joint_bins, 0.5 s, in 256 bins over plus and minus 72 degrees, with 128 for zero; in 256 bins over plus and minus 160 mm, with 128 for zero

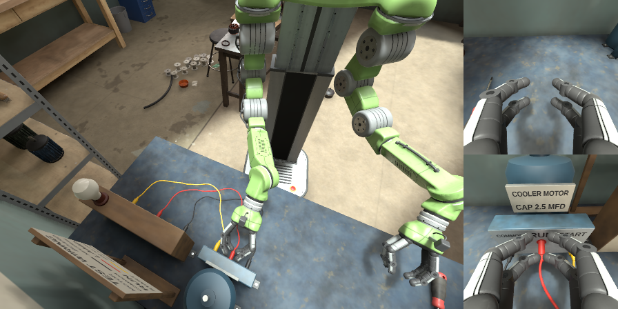R joints -13 -15 66 49 -17 -58 143, 694 -157 874, 83 -23 -51, -26 -97 1, 22, tips 18 -19 147, 18 19 146, -18 10 143, -18 -8 142. L joints 26 -13 74 46 63 -80 64, 656 310 910, 76 -29 -57, -36 -93 0, 35, tips 18 26 147, 18 -26 147, -18 -26 146, -18 26 146. Torso joints 632. Base. Camera 793 -118 1594, -53 -14 -84, -20 98 -3

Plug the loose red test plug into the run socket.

127 124 130 131 128 127 129 45 128 128 128 128 128 128 128 128 128 128 128 128 128 127 128 128 128 128 128 72 128 128 128 128 128 128 128 128 128 128 128 128 128 128 128 128
